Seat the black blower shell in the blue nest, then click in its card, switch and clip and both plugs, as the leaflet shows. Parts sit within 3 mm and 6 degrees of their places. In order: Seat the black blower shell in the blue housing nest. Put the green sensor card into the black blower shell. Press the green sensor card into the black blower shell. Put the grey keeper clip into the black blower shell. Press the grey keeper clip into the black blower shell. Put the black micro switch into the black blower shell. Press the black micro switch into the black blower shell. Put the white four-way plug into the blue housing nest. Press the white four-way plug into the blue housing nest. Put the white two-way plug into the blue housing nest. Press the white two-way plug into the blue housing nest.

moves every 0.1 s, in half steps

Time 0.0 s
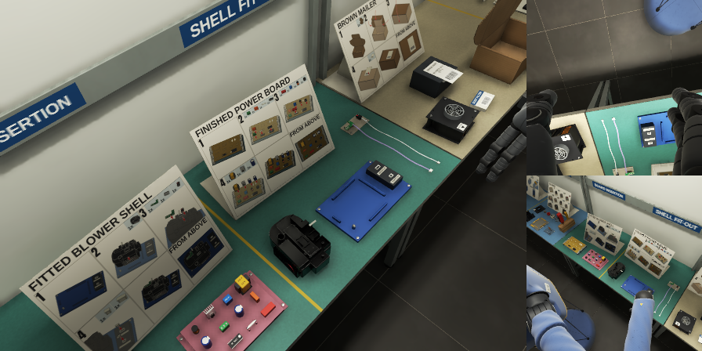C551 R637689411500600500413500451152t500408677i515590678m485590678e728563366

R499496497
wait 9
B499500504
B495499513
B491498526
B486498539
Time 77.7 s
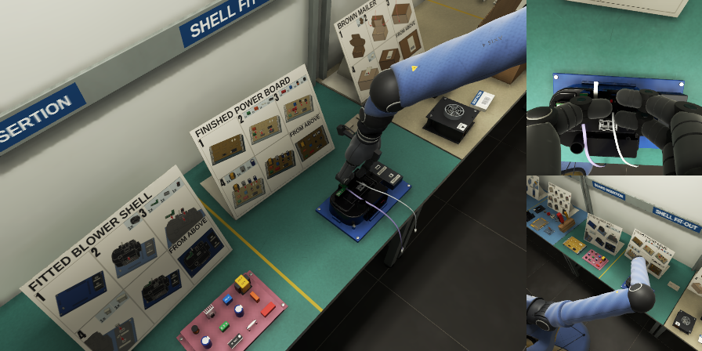C551 R546727433487598513572501569002t500486658i515511660m485511660e642578396

R492494498524500522500t500504500i500495500m500495500
R493494496524500522500t500504500
R493494496522500521500t500504500
R495496497519500517500t500501499i500498499m500498499
R498506498510500509500t500505497i500494497m500495497
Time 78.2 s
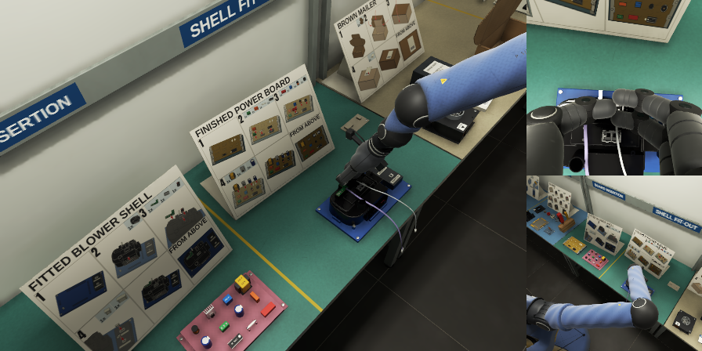C551 R544727433471591530572500569000t500491658i515507660m485506660e656583396

R500514498t500508494i500491495m500492495
R500516498t500509494i500492495m500492495
R500512498t500504498i500497499m500497499
R501512496t500501500i500499500m500500501
R501516496t500498502i500502502m500502503
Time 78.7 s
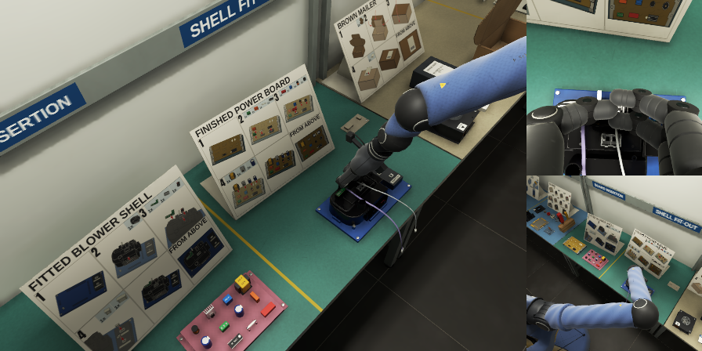C551 R544729434471591531572500569000t500493657i515504659m485504656e656585398

R503520497t500498501i500502501m500502503
R503522497m500502503
hold
hold
R503502495
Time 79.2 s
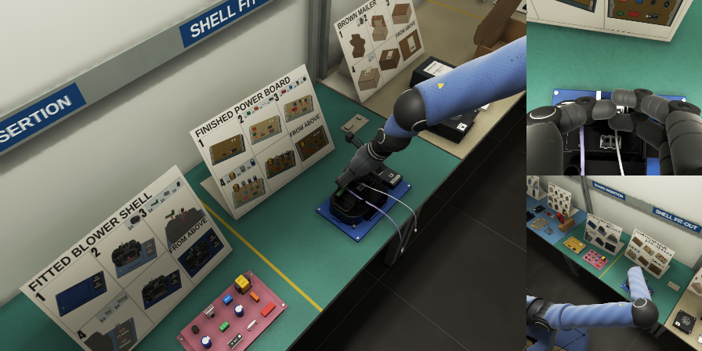C551 R544730434472591530572500569000t500491656i515506660m485503655e655586398

R503486495t500497501i500502500m500505505
R501476494t500491502i500510500m500512505e512490492
R504468493t500485503i500517501m500516503e510484490
R518464486502506500500t500486502i500516500m500516501
R532464477500514498500m500511500
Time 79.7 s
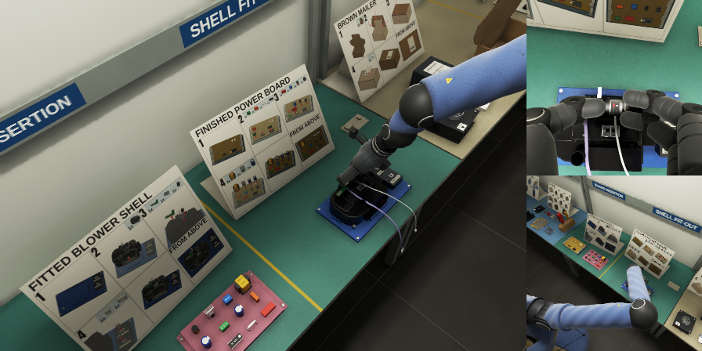C551 R547724432472591531574500567022t500476660i515521660m485520660e658581395

R537470472497532495500t500496499i500505500
R537476472493550494500
R536486469492560492500
R536496467490562491500
R537504465490562491500
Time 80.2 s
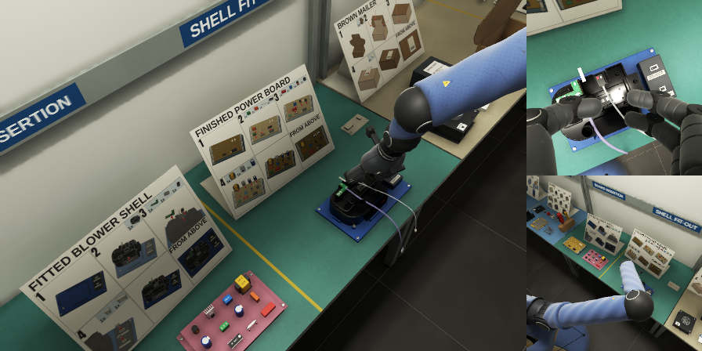C551 R557721425492594533596499526028t500474659i515524660m485524660e651572392

R539506466489562493500
R539506466489562495500e458494503
R537506465488562497500
R539506464488562497500
R539506466488562497500
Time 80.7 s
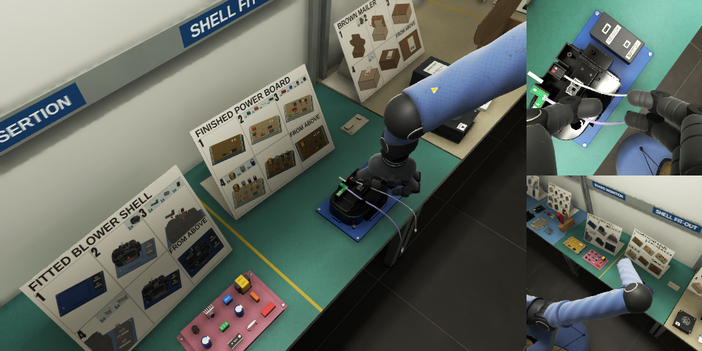C551 R568723416510597523596497471028t500474659i515524660m485524660e644571392

R539506466488562499500
R539506466489562502500
R539506466489562504500
R539506466488562506500
R541508466490562506500
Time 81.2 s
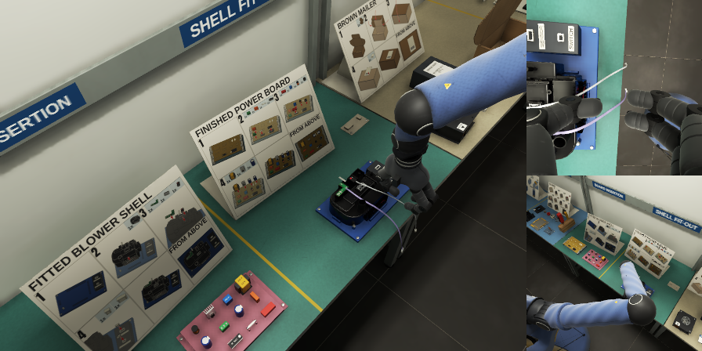C551 R578725407514599505565495424028t500474659i515524660m485524660e654577394

R541508466492562506500
R539506464492560506500e558512489
R539506464492560508500e547480472
R541504464494560509500e538460461
R541506466496562509500e551476465
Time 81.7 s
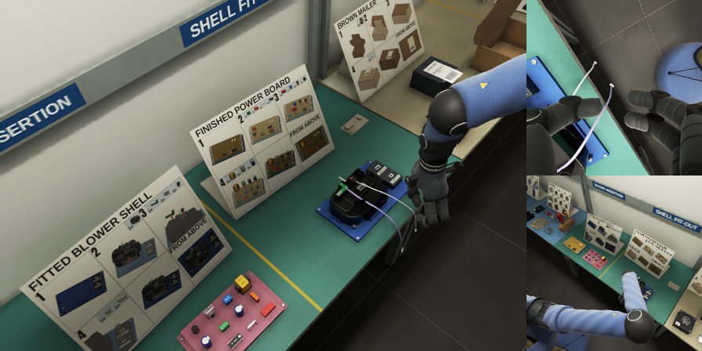C551 R587728399506600494520493402028t500474659i515524660m485524660e669577389

R536512469498562510500e565502474
R529524472497560512500e568522481
R518534475499560512500
R509542479502562511500
R505548479504562511500
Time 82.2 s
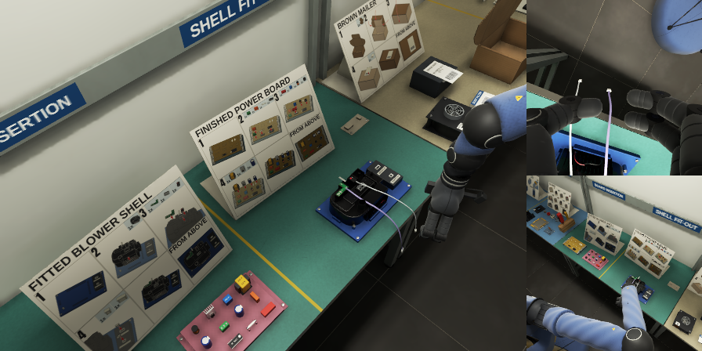C551 R594737392491599494460490409028t500474659i515524660m485524660e684581384

R504554481504558511500
R498570483504548509500
R490588490503534507500
R482596496502518502500
R481590504
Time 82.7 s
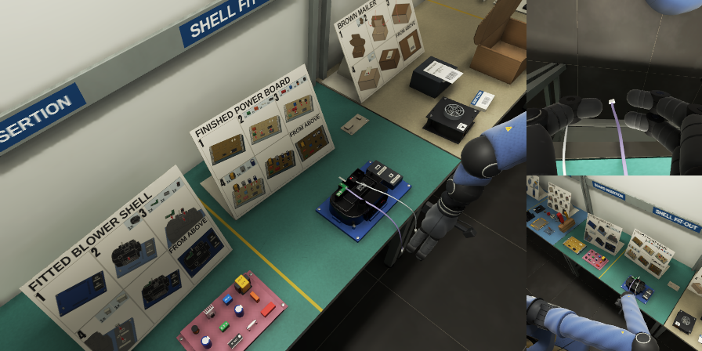C551 R591759391484599499433488427028t500474659i515524660m485524660e686598392

R481572504502500500500
R485552501
R492524498
R498506498
hold
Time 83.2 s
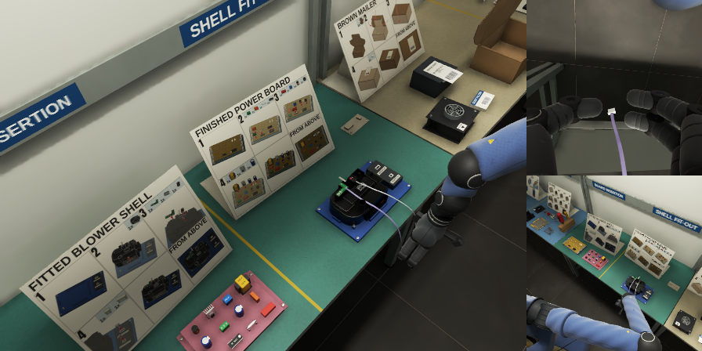C551 R589769391484599500433489426028t500474659i515524660m485524660e684611397

hold
hold
hold
R500498500
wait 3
R492506506498498500500t500502500
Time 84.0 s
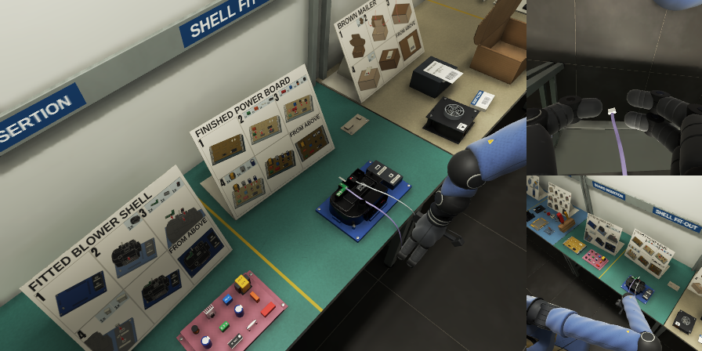C551 R589769392484599500433489426028t500474659i515524660m485524660e684612398

R482516514498494502500t500505498i500497499m500497499
R478520517496494501500t500504500i500497500m500497500
R478518517496494501500t500502499i500498499m500498499
R482510514t500506498i500495498m500495498
R486504509t500499500i500499500m500499500
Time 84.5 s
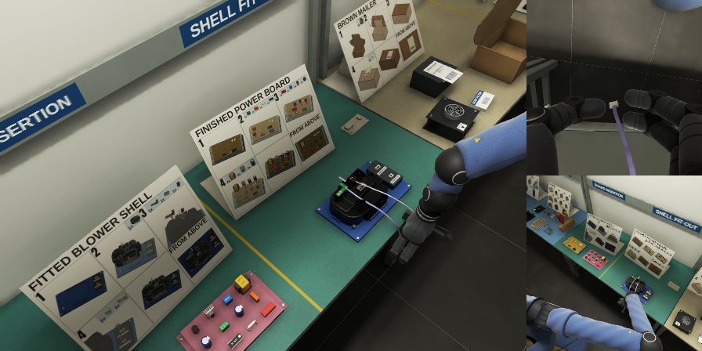C551 R584774396483599496437486424022t500478658i515522659m485522659e683621400

R488498508t500503499i500496499m500496499
R490498506t500499502i500500502m500500502
Rt500502500i500498500m500498500
Rt500498501i500501501m500501501
Rt500499501
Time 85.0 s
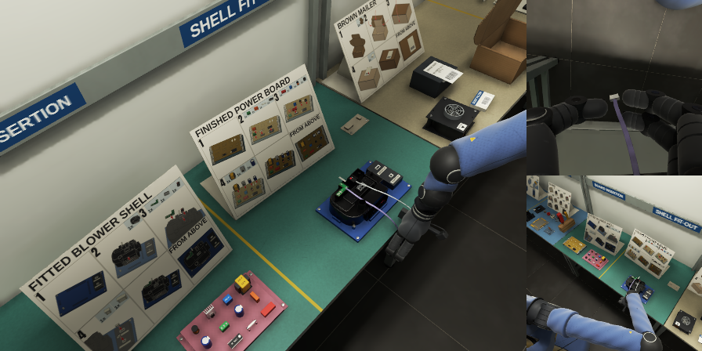C551 R582774398483599496437486424016t500480658i515519659m485519659e682623401

hold
hold
hold
hold
Rt500505500i500495500m500496500
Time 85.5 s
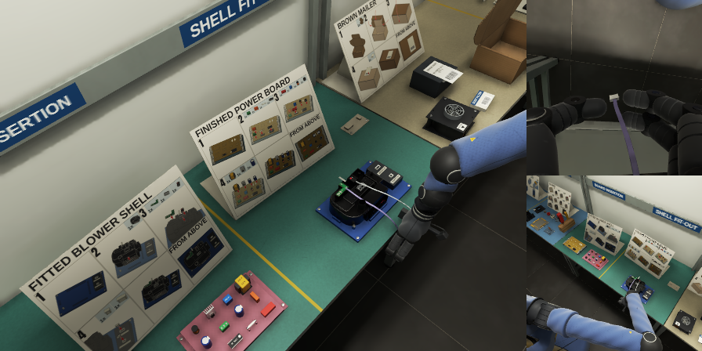C551 R582774398483599496437486424018t500479659i515520660m485520660e682623401

hold
Rt500505500m500495500
Rt500504500i500495500m500495500
Rt500503500i500495500m500496500
Rt500503500i500495500m500495500
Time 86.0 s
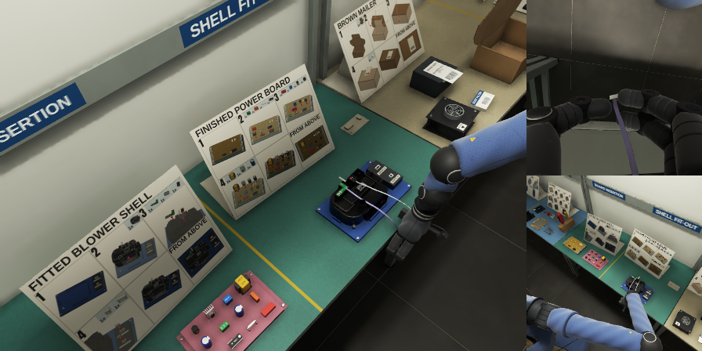C551 R582774398483599496437486424006t500485659i515513660m485513660e682623401

Rt500499500i500500499m500495501
Rt500499499i500500499
Rm500495500
Rm500494499
Rt500501499m500498499
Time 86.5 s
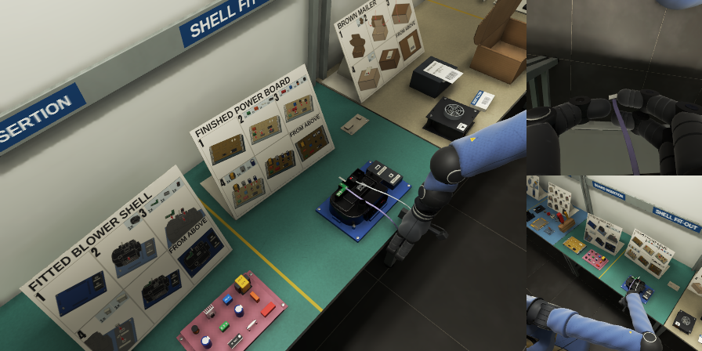C551 R582774398483599496437486424003t500484659i515513660m485506660e682623401

Rt500503499i500499500
Rt500505498i500497499m500499499
hold
hold
Ri500495498
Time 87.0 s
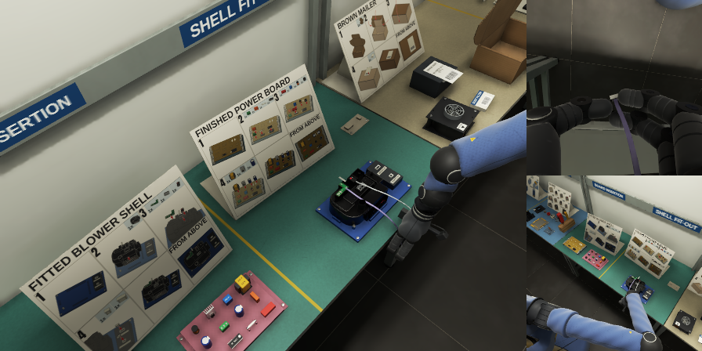C551 R582774398483599496437486424001t500486658i515514661m485504659e682623401

Rt500504498
hold
hold
R501490494
R504480491
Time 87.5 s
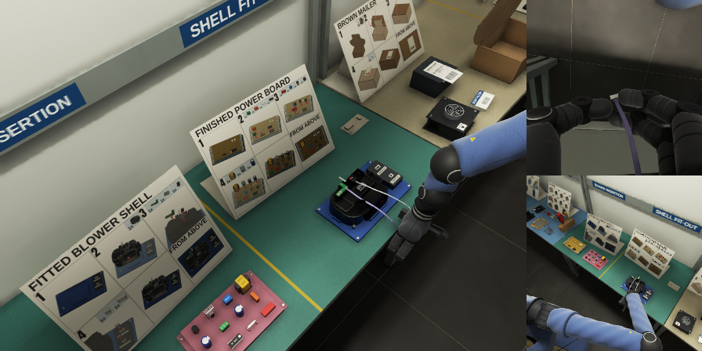C551 R582774397483599496437486424000t500486658i515514661m485504659e683623401

R508468492
R512458492
R515438495
R517422498
R521408505500502502500
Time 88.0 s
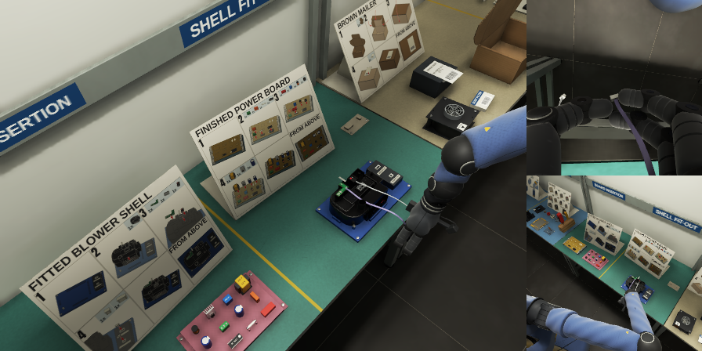C551 R585761396483599496437486424000t500486658i515514661m485504659e685608396

R524402512
R520404527499506504500
R514412544499512506500
R503430566498516508500
R491446582500516510500
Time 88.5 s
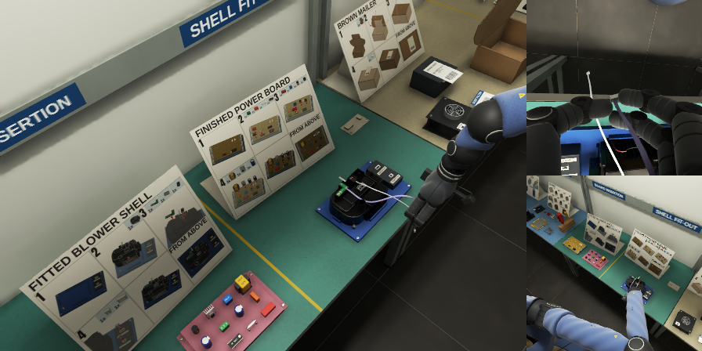C551 R589739404480598497432484428000t500487658i515514661m485504659e691588384

R483460591500516508500
R479466592500516508500
R471474590500514508500
R465480590502514509500e488530524
R455488588504516509500
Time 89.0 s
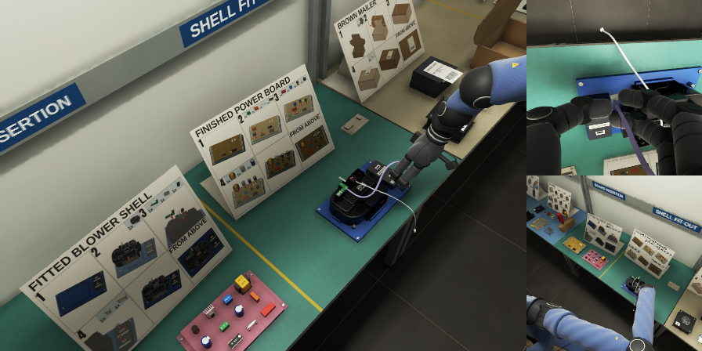C551 R582730431471596500424477439000t500487658i515514661m485504659e691591386

R450494585504516509500
R449498581504516509500
R452504573505514507500
R467518546503510505500
R484530517
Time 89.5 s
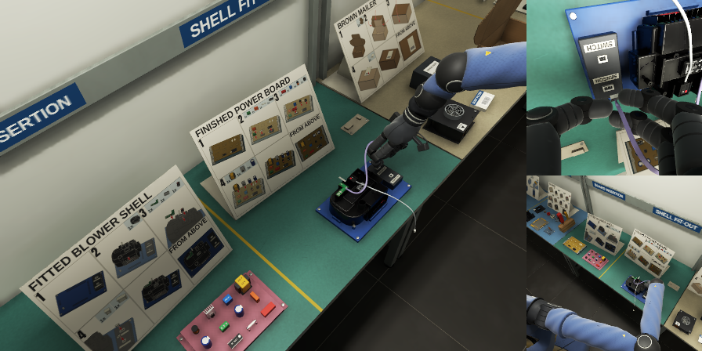C551 R570731450465594505419473448000t500487658i515514661m485504659e686605394

R496522501
R500504498
hold
hold
hold
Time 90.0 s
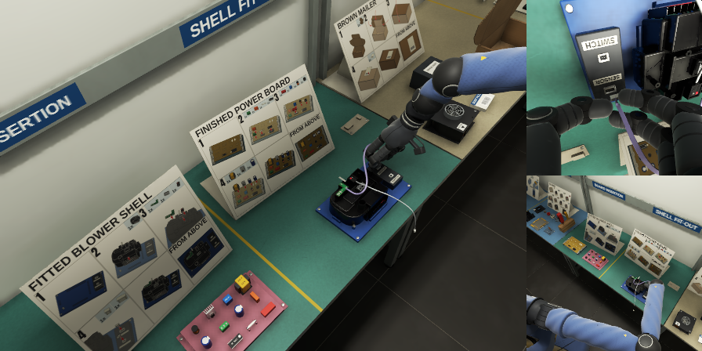C551 R569734451465593506418473449000t500487658i515514661m485504659e686607395

hold
R502496500493502494500
R502496502486504489500
R502500502488502491500
R500502498493500494500
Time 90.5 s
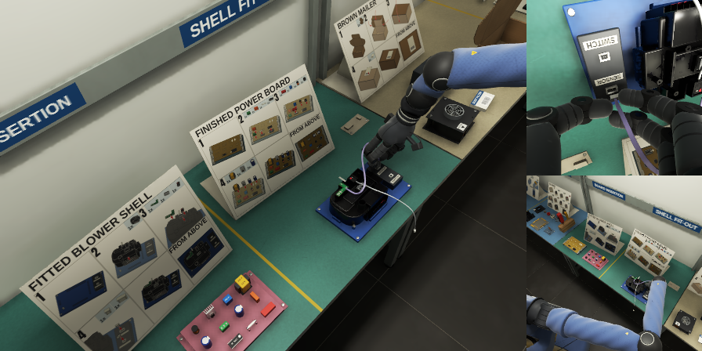C551 R569735452470595500416474452000t500487658i515514661m485504659e683611398

R501498496497500497500
R501496496
hold
hold
R503502497500500498500
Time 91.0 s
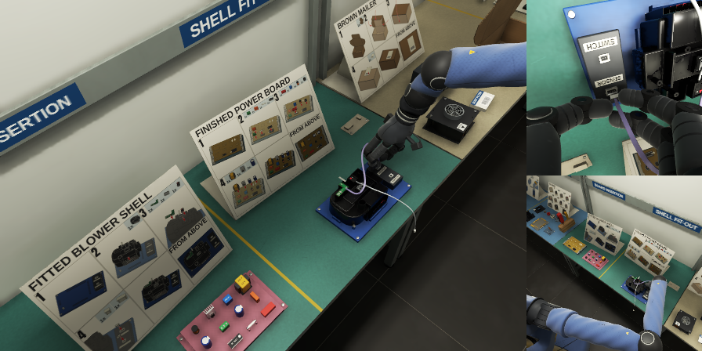C551 R569735452471596499416474453000t500487658i515514661m485504659e682612399

R503508497
R500510498
R500508498502500498500
R500506498
R501504496
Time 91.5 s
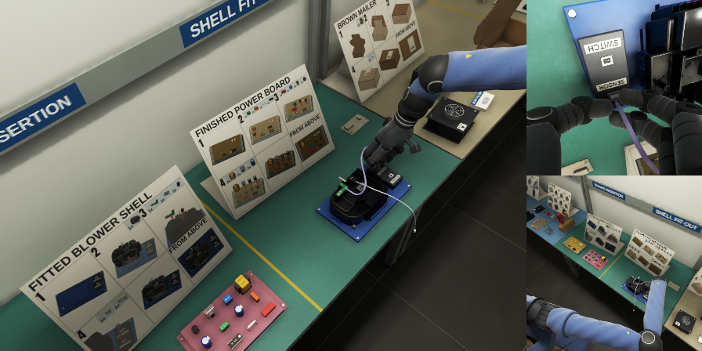C551 R569738452472596500416475452000t500487658i515514661m485504659e682614400

R500502498
R500502498
hold
hold
R501502496
hold
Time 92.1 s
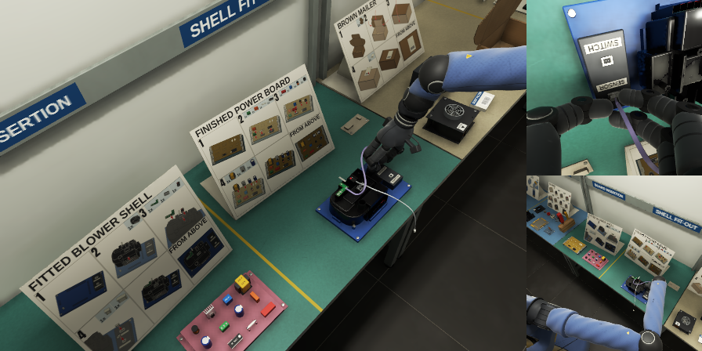C551 R569739452472596499416475452000t500487658i515514661m485504659e682615400

R501502496
hold
hold
R501504496
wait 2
Rm500499499
Rt500501499i500496498m500501500
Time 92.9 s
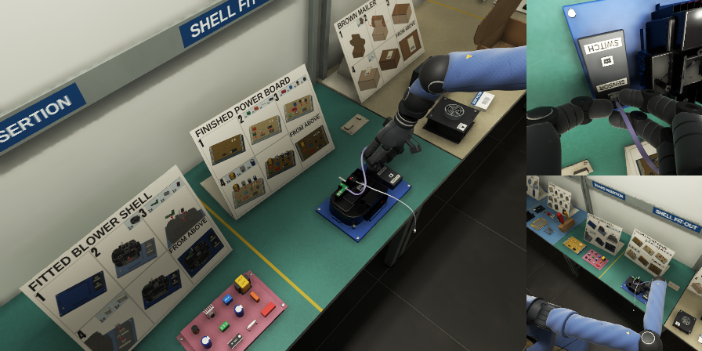C551 R569739452472596499416475452000t500487658i515514661m485504659e682615400

R501502496t500495500i500502498m500510501
R501500496498496498500t500489501i500509499m500518502
R499496494497492497500t500488501i500510499m500518501
R499494494497488497500i500511500e488508508
R502494498498488498500i500510501m500506500
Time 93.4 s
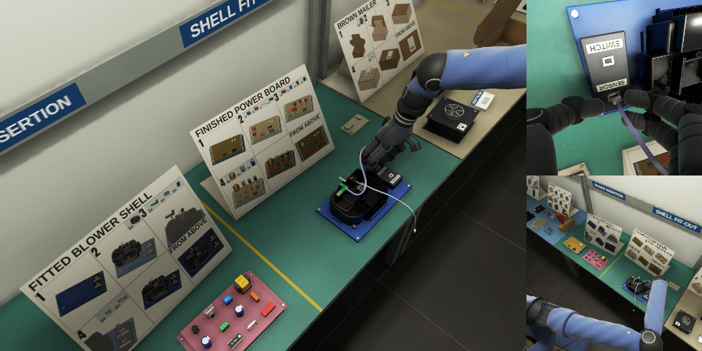C551 R570739451473596495418474449024t500475659i515522659m485522660e680615400

R503494503496488499500t500498501i500506501
R505498503494488499500t500499500i500501501
R505500505494488501500i500498500
R505500505493490503500
R504496501495494503500
